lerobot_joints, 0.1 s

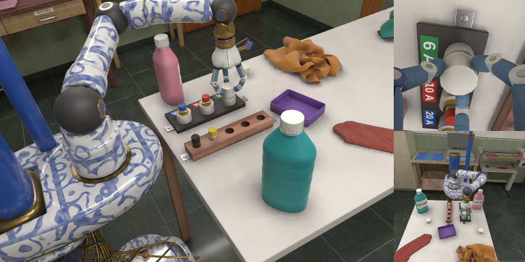R joints -63 77 -93 104 77 90 72, 509 88 74, 0 0 -100, -40 -92 0, 38, tips 0 -27 146, 25 9 146, -21 17 146. Torso joints 585. Base. Camera 60 -683 669, 29 70 -65, 88 -47 -11
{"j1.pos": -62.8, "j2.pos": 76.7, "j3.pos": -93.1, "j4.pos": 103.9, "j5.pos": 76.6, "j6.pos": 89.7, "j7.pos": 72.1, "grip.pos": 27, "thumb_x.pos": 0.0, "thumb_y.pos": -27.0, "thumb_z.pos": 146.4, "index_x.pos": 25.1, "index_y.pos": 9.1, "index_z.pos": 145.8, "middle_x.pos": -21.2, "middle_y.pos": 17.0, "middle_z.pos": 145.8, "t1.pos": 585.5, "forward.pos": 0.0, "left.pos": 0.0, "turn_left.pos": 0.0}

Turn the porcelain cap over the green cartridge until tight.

{"j1.pos": -62.9, "j2.pos": 76.8, "j3.pos": -93.2, "j4.pos": 104.1, "j5.pos": 76.6, "j6.pos": 89.7, "j7.pos": 76.2, "grip.pos": 16, "thumb_x.pos": 0.0, "thumb_y.pos": -16.7, "thumb_z.pos": 142.9, "index_x.pos": 9.4, "index_y.pos": 10.1, "index_z.pos": 141.0, "middle_x.pos": -14.3, "middle_y.pos": 3.7, "middle_z.pos": 141.2, "t1.pos": 585.6, "forward.pos": -0.1, "left.pos": 0.0, "turn_left.pos": 0.0}
